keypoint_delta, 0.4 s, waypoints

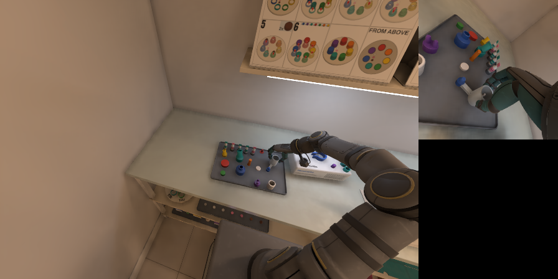R 316 615 420, 0 100 0, -80 0 61, 28, tips 13 17 104, 20 58 105, 6 57 105. Base. Head 17 49. Camera 662, 0 75 66, 100 0 0

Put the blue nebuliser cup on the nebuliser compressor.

R502482501488500507512500489t501516496i499493498m499493497 B500500500
